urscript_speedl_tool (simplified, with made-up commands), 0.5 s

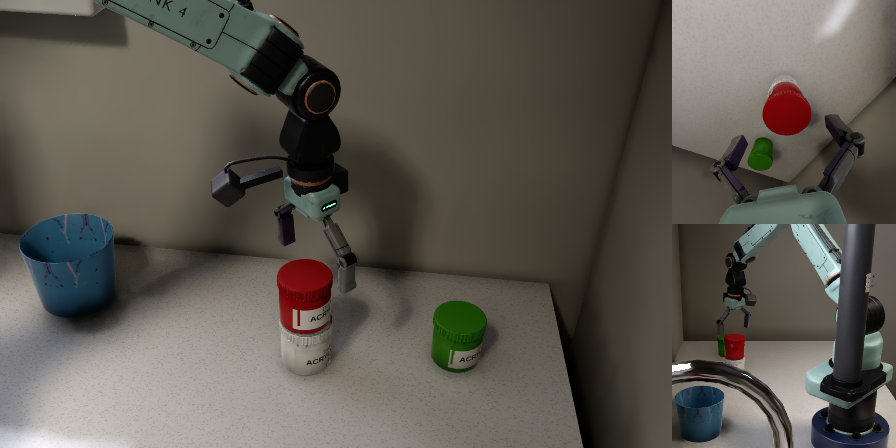R -11 442 603, 5 100 3, -62 0 79, 92. Camera 1487, 1 54 84, 100 -2 0

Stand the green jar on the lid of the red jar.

speedl(in_tool([-0.172, -0.121, 0.038, 0.00, -0.23, 0.00]), a=5)
rq_move(0)
